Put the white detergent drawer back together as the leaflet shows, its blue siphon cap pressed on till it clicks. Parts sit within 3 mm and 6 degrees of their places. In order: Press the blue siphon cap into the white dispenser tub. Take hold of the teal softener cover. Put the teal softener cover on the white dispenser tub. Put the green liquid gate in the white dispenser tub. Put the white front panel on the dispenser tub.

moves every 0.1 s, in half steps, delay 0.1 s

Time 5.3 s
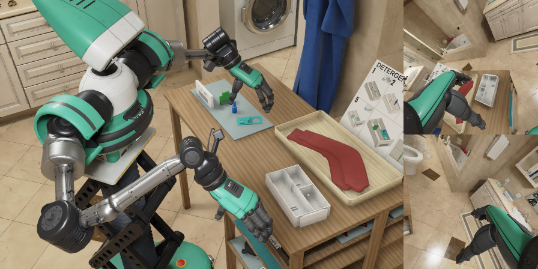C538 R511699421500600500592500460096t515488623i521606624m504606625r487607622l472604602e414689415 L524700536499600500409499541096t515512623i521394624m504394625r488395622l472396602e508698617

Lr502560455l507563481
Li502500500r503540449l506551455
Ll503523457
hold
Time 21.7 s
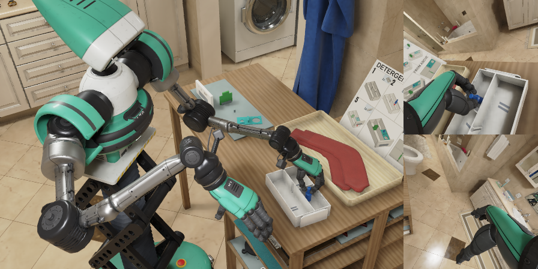C538 R511699422500600500592500460096t515488623i521606624m504606625r487607622l472604602e414689415 L573783525501600497404502527013t515469625i524441626m506440625r490458557l478459551e482743585

Lt500499500i500499500r501503504l501501503
Li500502500r500502506l500500502
L500498500t500499500l500500502
L500496500
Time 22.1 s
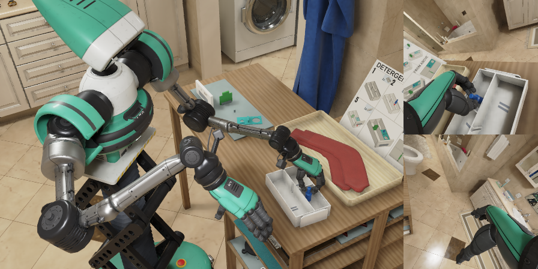C538 R511699422500600500592500460096t515488623i521606624m504606625r487607622l472604602e414689415 L573783525501600497404502527016t515469625i524438626m506438625r490460563l478461555e482743585

Lr500500502
Lr500500502l501500502
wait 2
L499476506l500500501
L494456515l500500501
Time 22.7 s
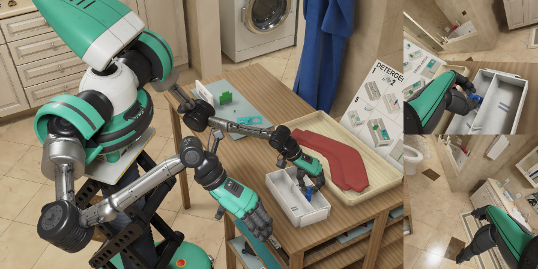C538 R511699422500600500592500460096t515488623i521606624m504606625r487607622l472604602e414689415 L573783525501600497404502527015t515469625i524438626m506438625r490460566l479461559e482743585

L482458545
L469478579500498500500i500499500
L463492601
L461498605500496500500t500501500m500499500
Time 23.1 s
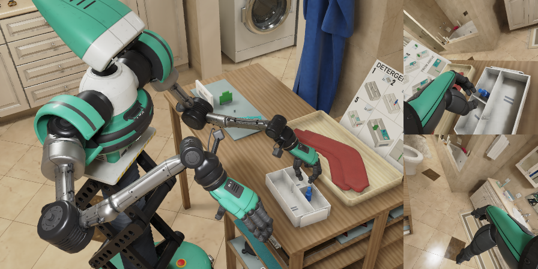C538 R511699421500600500592500460096t515488623i521606624m504606625r487607622l472604602e414689415 L570776533502600497404503526015t515469625i524438626m506438625r490460566l478461559e479744592

L461500605
L461502605501498503500
L461500605501498503500
L461500605i500499500
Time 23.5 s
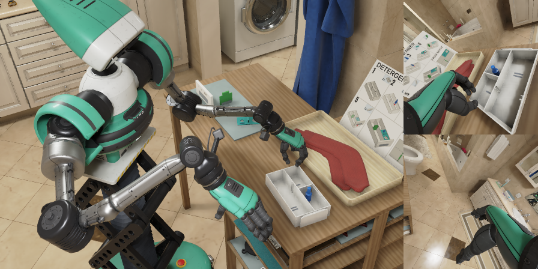C538 R511699422500600500592500460096t515488623i521606624m504606625r487607622l472604602e414689415 L562776554502600497403503524017t515469625i524437626m506437625r490460566l478461559e469746608

L462500606502498501500
L462502606502496501500t500501500m500499500
L461502605
L461502605
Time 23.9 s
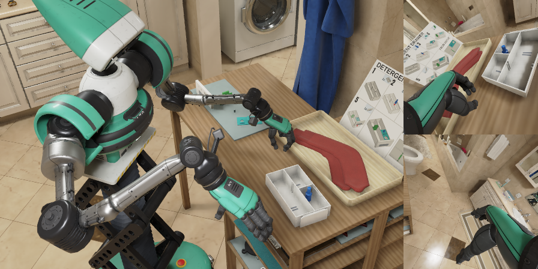C538 R511699422500600500592500460096t515488623i521606624m504606625r487607622l472604602e414689415 L554776576502600498403502522018t515470625i524436626m506437625r490460566l478461559e457744622

L462500603499498502500
L462500603i500499500
L462500603502496501500
L464500604t500501500m500499500
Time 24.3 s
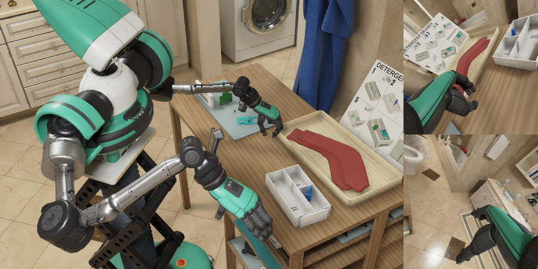C538 R511699422500600500592500460096t515488623i521606624m504606625r487607622l472604602e414689415 L546776597501600497402502521019t515470625i524436626m506436625r490460566l478461559e444739632

L462502603
L461502605500498500500
L461502605499496502500
L464502604501496503500i500499500m500499500
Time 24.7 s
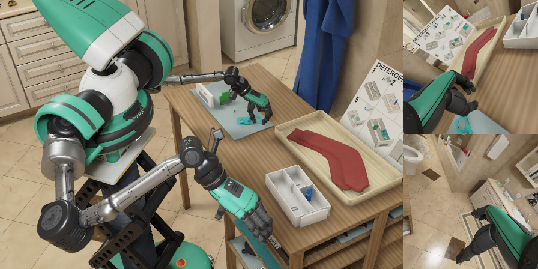C538 R511699422500600500592500460096t515488623i521606624m504606625r487607622l472604602e414689415 L538776618502600498402502519021t515471625i524436626m506435625r490460566l478461559e432734637

L466506601502494501500
L468516593502492501500
L477530561502484501500
L490538529503478502500
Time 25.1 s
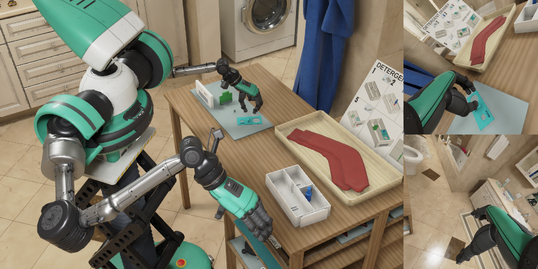C538 R511699422500600500592500460096t515488623i521606624m504606625r487607622l472604602e414689415 L531777639501600498401501515022t515471625i524435626m507434625r490460566l478461559e424730639

L497534505503482502500
L500520500502490501500
L501508498
L500504500500498500500
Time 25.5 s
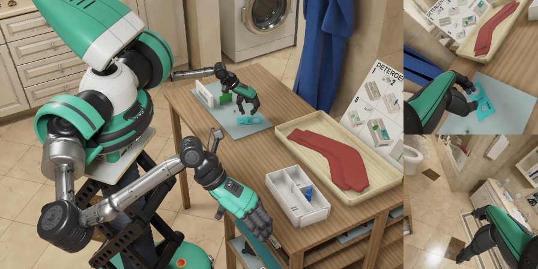C538 R511699422500600500592500460096t515488623i521606624m504606625r487607622l472604602e414689415 L529783642500600500400500504022t515471625i524435626m507434625r490460566l478461559e423732636

hold
hold
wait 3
L501498498
hold
